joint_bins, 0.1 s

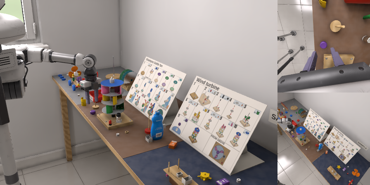R joints -60 99 94 113 83 83 -136, 693 29 84, 0 -1 -100, 99 -12 0, 43. Torso joints 595. Base. Camera -276 -1149 698, 71 61 -35, 65 -76 0

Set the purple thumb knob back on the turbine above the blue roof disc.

128 126 132 128 131 125 127 100 128 128 128 128
